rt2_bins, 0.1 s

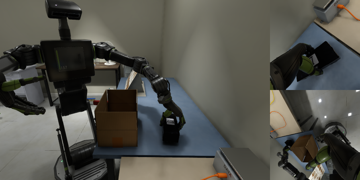R 532 -165 311, 1 97 -23, 4 -23 -97, 96, tips 15 -12 123, 21 105 124, 5 106 125, -13 107 121, -28 104 102. L 642 341 64, -12 -13 -98, -66 -73 18, 72, tips 16 -2 125, 21 -89 125, 4 -89 125, -13 -89 122, -28 -102 103. Base. Camera 1059 -129 498, -79 49 -37, 53 85 0

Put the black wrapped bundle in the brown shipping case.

0 128 128 128 128 128 128 0 128 128 128 128 128 128 128 128 128 128 128 128 128 128 128 127 126 146 130 128 125 104 128 128 128 128 128 128 128 128 128 128 128 128 128 128 128 128 128 128
